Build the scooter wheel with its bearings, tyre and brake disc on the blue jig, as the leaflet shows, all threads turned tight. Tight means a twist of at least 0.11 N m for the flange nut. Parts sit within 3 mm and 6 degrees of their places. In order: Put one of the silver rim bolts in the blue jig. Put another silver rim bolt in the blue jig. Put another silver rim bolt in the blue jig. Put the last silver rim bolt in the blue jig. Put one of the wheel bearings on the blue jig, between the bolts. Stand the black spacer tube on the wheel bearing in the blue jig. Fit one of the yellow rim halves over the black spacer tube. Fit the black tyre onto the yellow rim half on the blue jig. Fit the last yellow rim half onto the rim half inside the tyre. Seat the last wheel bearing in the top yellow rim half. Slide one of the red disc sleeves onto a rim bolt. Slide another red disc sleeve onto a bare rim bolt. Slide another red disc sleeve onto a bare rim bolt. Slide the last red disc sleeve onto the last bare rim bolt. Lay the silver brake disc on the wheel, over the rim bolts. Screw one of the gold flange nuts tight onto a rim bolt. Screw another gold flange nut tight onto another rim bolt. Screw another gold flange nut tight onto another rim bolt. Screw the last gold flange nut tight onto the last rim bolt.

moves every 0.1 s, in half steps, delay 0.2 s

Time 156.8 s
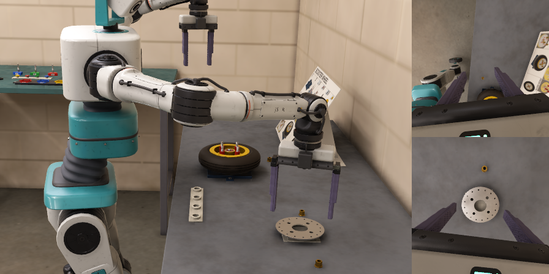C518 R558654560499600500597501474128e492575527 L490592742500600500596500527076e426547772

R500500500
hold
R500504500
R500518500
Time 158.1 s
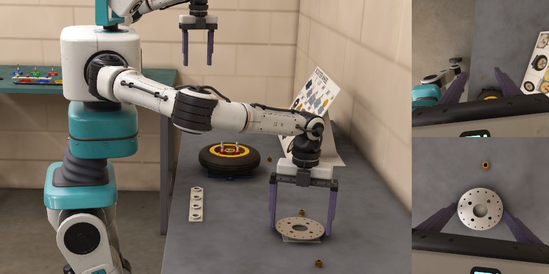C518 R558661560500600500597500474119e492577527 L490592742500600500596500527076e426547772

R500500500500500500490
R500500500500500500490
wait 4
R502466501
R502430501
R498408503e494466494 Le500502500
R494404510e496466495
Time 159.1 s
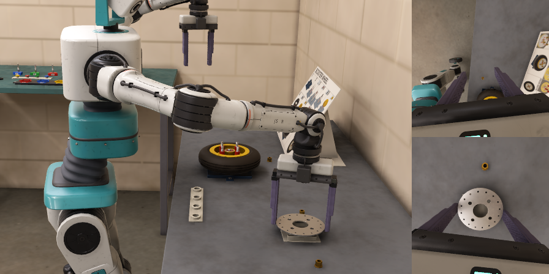C518 R559654560500600500597500474119e492575527 L491592742500600500596500527076e426547772

R488412535e502470504
R477430563
R468458589
R463482604
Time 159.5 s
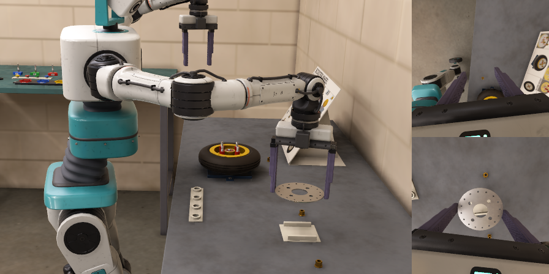C518 R555635568500600500597500474119e492569527 L490592742500600500596500527076e426547772

R460498609
R460500609e531494536
R459500611e537492547
R459498611e536490551
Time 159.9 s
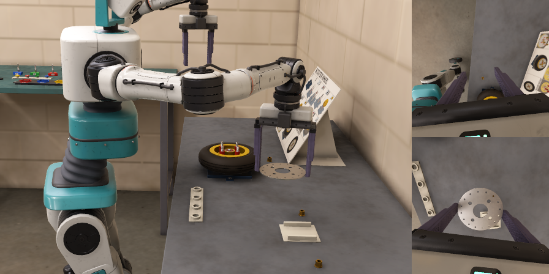C518 R547633591500600500597500474119e498568534 L491591742500600500596500527076e426547772

R460498609e538492559
R460498609e538496567
R460500609e538496576
R460500609e533492580
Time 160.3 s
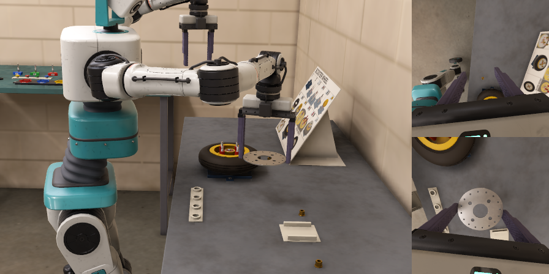C518 R537633616500600500597500474119e507566547 L491591742500600500596500527076e426547772

R460498609
R460498609
R460498609
R460500609
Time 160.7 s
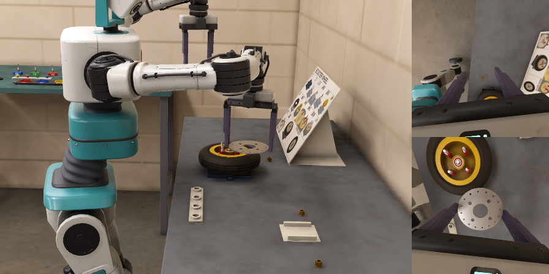C518 R528633641500600500597500474119e514565567 L490592742500600500596500527076e426547772

R462502606e505496593
R466508595e499498584
R478526562
R489540529
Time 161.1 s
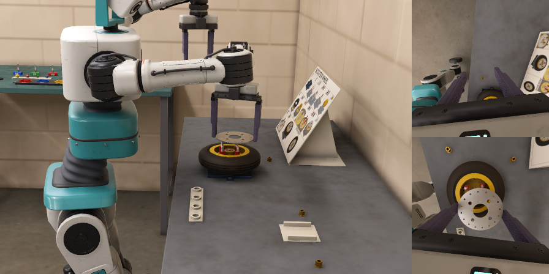C518 R520634664500600500597500474119e515565589 L490592742500600500596500527076e426547772

R497528508
hold
R500498500
hold
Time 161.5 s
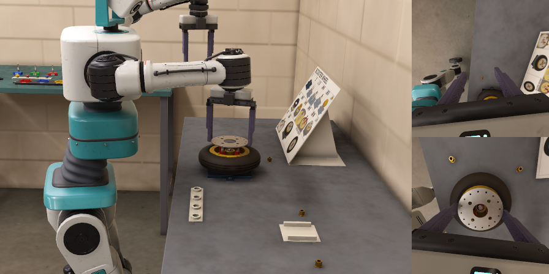C518 R518640667500600500597500474119e515568592 L490592742500600500596500527076e426547772

hold
R500506500
R500514500
R500518500
R500516500500498500500
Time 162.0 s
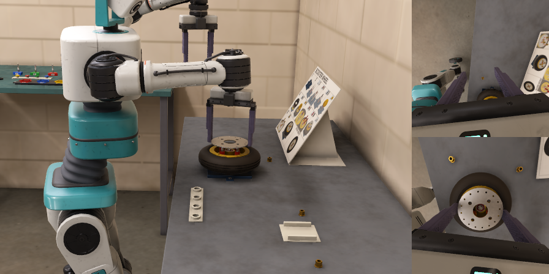C518 R518642668500600500597500474119e515569592 L490592742500600500596500527076e426547772

R500516500
R500514500
R500508500
hold
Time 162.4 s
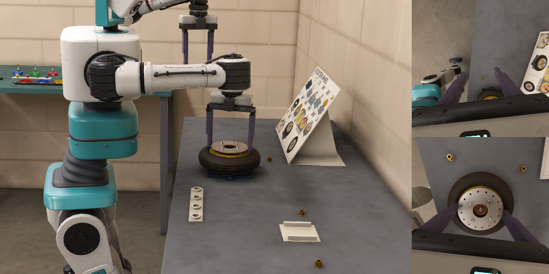C518 R518646668500600500597500475119e515571593 L490592742500600500596500527076e426547772

hold
hold
R500502500500500500510
hold
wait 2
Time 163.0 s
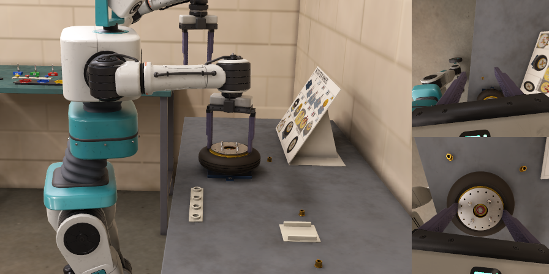C518 R518646668500600500597500475128e515571593 L490592742500600500596500527076e426547772

hold
hold
R501464498
R504432490500496500460
R523438460500482500460e501464461
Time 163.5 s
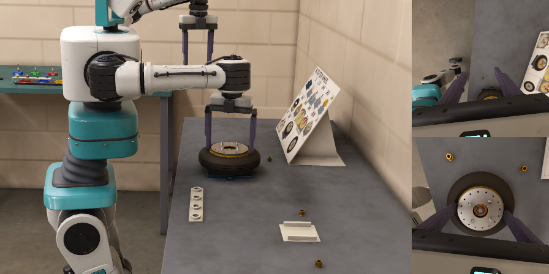C518 R518643667500600500597500475128e515570592 L491592742500600500596500527076e426547772

R540460428500468500460e502478433
R554482406500458500500e499492415
R558500397500452500500
R559506395497452501460
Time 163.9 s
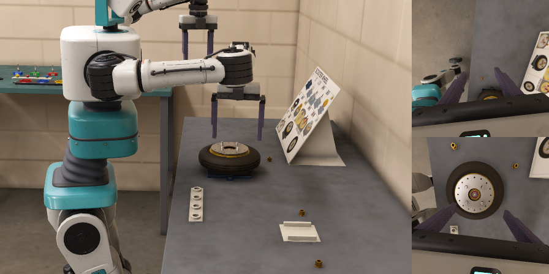C518 R526634653500600501600500497109e515565579 L490592742500600500596500527076e426547772

R559506395497452501460
R559506395498452499467
R559506395500450500500e478502430
R559506395500450500500e477498438
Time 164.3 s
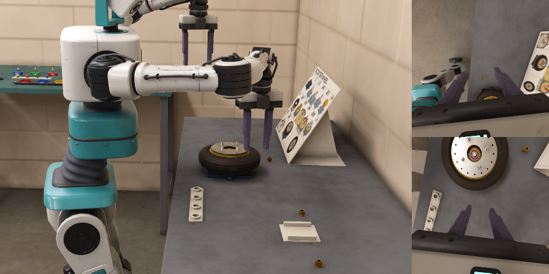C518 R540635630500600500594500534036e512568560 L490592742500600500596500527076e426547772

R561504396498452499500
R560504394498452499500
R559508395498450499500
R556520403499452497500
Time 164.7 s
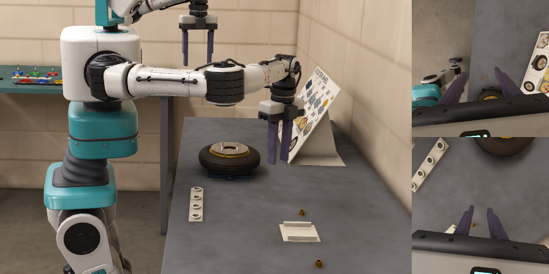C518 R553636606499600500575500566036e507569547 L490592742500600500596500527076e426547772

R550534413501458498500
R533558440500472500500e492516490
R516580470498486499500
R508578491
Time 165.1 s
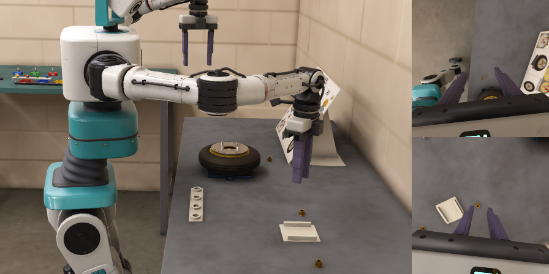C518 R563644588499600501552500585036e504572542 L490591742500600500596500527076e426547772

R502566501
R499536502
hold
R500500500
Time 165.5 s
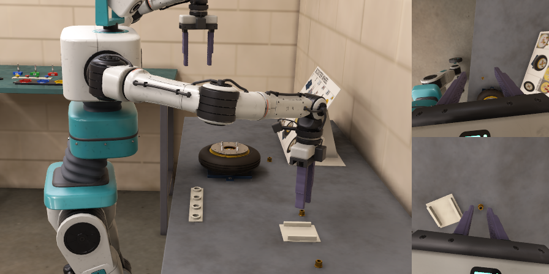C518 R564658587500600500550500586036e505578543 L491592742500600500596500527076e426547772

hold
hold
hold
R502518501500504500500
R503534502500508500464
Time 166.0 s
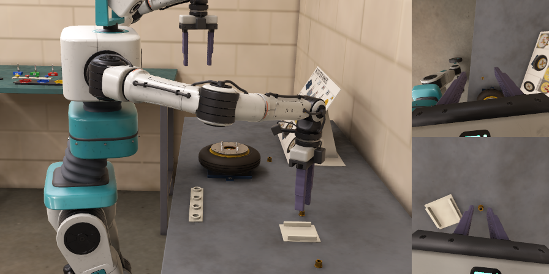C518 R564658587500600500550500586036e504578543 L490592742500600500596500527076e426547772

R502528501
hold
hold
hold
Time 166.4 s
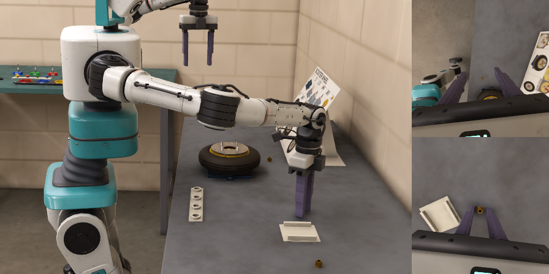C518 R565663587500600500553500585012e505580544 L490592742500600500596500527076e426547772

hold
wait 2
R500464500
R500428500
R499408502
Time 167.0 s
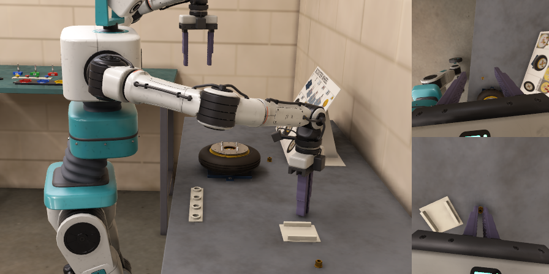C518 R564662587500600500553500585012e505579543 L490592742500600500596500527076e426547772

R497402505500498500500e499456497 Le500502500
R486406522499488502500
R473418542499478502500
R457448572499464502500
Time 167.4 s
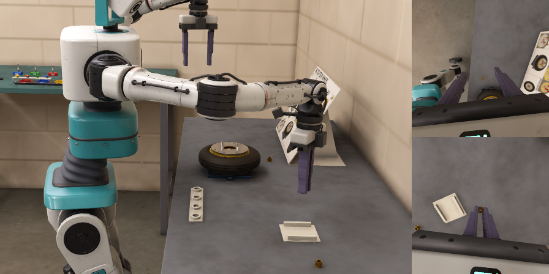C518 R564641588501600500552499585012e504570542 L490592742500600500596500527076e426547772

R446476594500452500500
R441494602500446500500e518490535
R439500604501446503500e522494544
R438500605501446503500e524496553
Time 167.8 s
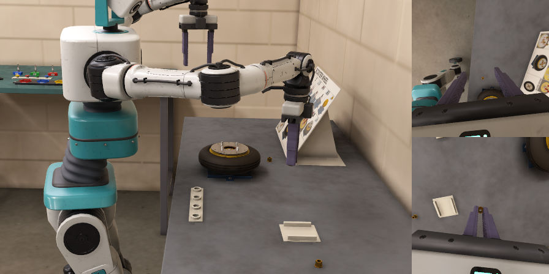C518 R554631605501600499523500597012e507567548 L490592742500600500596500527076e426547772

R437500604502446501500e524496560
R438500603502446501500e522498563
R439500604502446501500e520500569
R439502604502448501500e518500577
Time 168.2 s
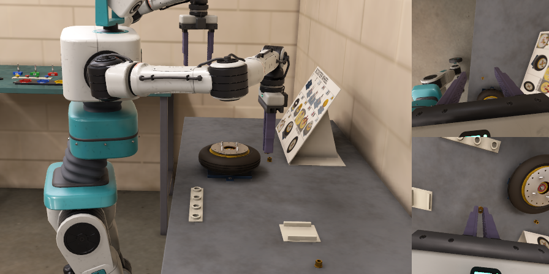C518 R540631628500600499481501598012e512566561 L490592742500600500596500527076e426547772

R438502603500448500500e513498584
R438500603500446500500e508498588
R441498602502446501500e503500589
R443504599502450501500e497504588
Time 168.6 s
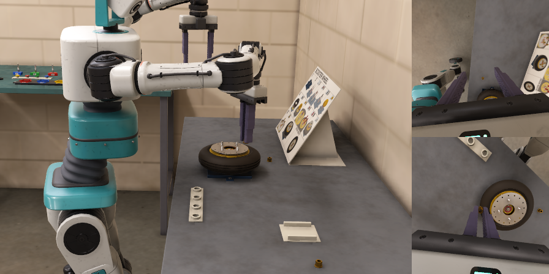C518 R526632651500600499443501582012e515566580 L490592742500600500596500527076e426547772

R446512589503454499500e492506580
R464528560503468499500
R485538528500486500500
R496528510502496501500
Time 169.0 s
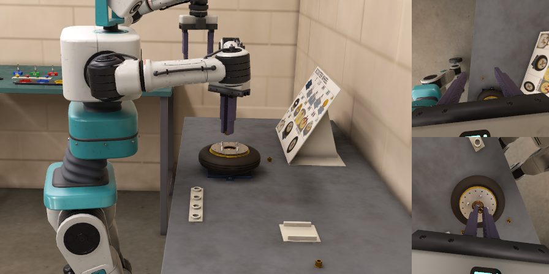C518 R513633672500600500417500556012e514567598 L490592742500600500596500527076e426547772

R499510502
R500500500501500498500
hold
R501502498
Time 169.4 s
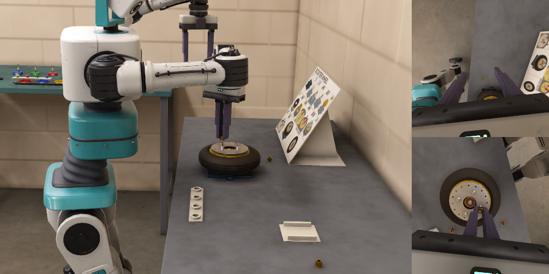C518 R512638674500600500415500553012e514569599 L490592742500600500596500527076e426547772

R501508498
R501516498
R500520500
R500518500
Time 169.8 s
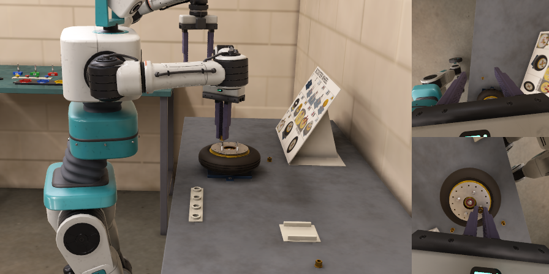C518 R512639674500600500415500553012e514570599 L490592742500600500596500527076e426547772

R500510500
hold
hold
R501504498500548500500
